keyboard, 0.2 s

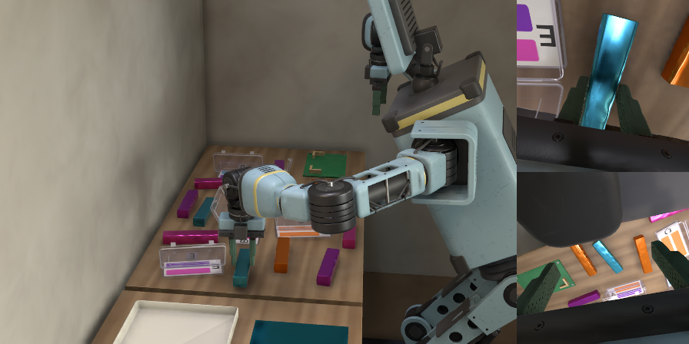R 346 627 2110, 0 100 0, -29 0 -96, 110. L -40 904 1694, 1 100 0, 100 -1 -9, 35. Base. Camera 950, 0 37 93, 100 0 0

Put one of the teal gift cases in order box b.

L> d5 r27 w20 x2
